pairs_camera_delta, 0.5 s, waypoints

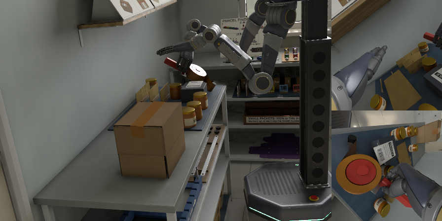R 97 -228 2196, -35 74 57, 6 63 -78, 17, tips 12 31 124, 18 64 126, 5 62 125, -11 57 118, -28 58 109. L 59 -222 1880, -23 79 57, 87 42 -24, 29, tips 55 -104 75, 26 -143 97, 4 -153 102, -18 -145 97, -40 -123 85. Base. Camera 668, -11 -94 -33

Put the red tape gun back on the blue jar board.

R: position x=-21 y=+55 z=+60 rotation rx=-14.6 ry=+15.5 rz=-13.4 grip=-15 thumb thumb_x=+2 thumb_y=+37 thumb_z=-17 index index_x=+1 index_y=-26 index_z=-11 middle middle_x=+0 middle_y=-7 middle_z=-3 ring ring_x=+1 ring_y=-5 ring_z=-1 little little_x=+0 little_y=+0 little_z=+0 | L: position x=+0 y=+0 z=+0 grip=-1 thumb thumb_x=+0 thumb_y=+1 thumb_z=+1 index index_x=+0 index_y=+1 index_z=+1 middle middle_x=+0 middle_y=+0 middle_z=+0 ring ring_x=+0 ring_y=+0 ring_z=+0 little little_x=+0 little_y=+1 little_z=+0 | base forward=+0 left=+0 turn_left=+0.0
